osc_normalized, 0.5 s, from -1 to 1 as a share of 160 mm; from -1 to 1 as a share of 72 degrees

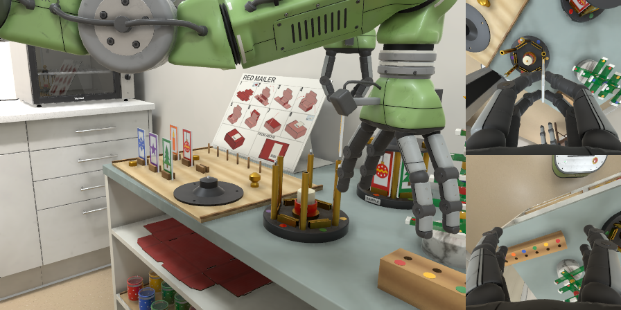R 484 -332 175, 0 0 -100, 0 100 0, 126, tips 18 -74 147, 18 74 147, -18 74 147, -18 -74 147. L 601 -51 259, 0 0 -100, 83 -55 0, 0, tips 18 7 146, 18 -8 146, -18 -7 146, -18 7 146. Base. Camera 145 -712 353, 32 91 -25, 94 -33 1

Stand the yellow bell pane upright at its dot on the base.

[0.000, 0.000, 0.000, 0.000, 0.000, 0.000, -1.00, 0.000, 0.000, 0.000, 0.000, 0.000, 0.000, 0.000, 0.000, 0.000, 0.000, 0.000, 0.000, 0.005, 0.003, -0.266, 0.005, -0.007, -0.011, 1.00, 0.000, 0.000, 0.000, 0.000, 0.000, 0.000, 0.000, 0.000, 0.000, 0.000, 0.000, 0.000, 0.000, 0.000, 0.000]
